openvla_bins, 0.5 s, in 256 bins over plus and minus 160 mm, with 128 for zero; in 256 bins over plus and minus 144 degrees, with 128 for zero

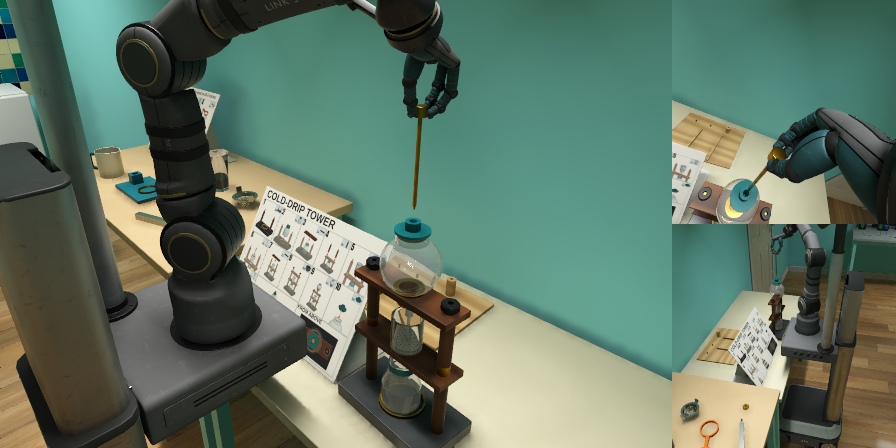R 114 -156 646, -12 74 67, 89 -21 40, 11, tips 13 27 104, 17 51 106, 4 50 105. Base. Camera 708, -1 -90 -44

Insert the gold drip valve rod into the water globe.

128 137 133 128 128 128 0 128 128 128 128 128 128 128 128 128 128 128 128
